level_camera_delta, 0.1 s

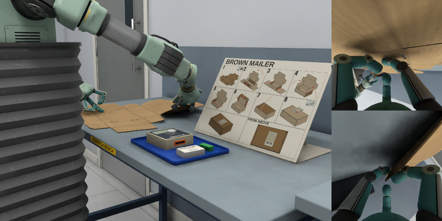R 108 283 1455, 13 70 70, -33 -64 70, 10, tips 0 0 146, 16 10 108, -16 10 108. L -301 314 1549, 66 75 -6, -35 37 86, 12, tips 0 -5 143, 16 -9 108, -16 -10 108. Base. Camera 1125, 0 20 98, 100 0 0

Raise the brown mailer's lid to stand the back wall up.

R491516524500500500501i500500501m500499499 L496521498500501504518t500536513i500500500m500500500 B500500500
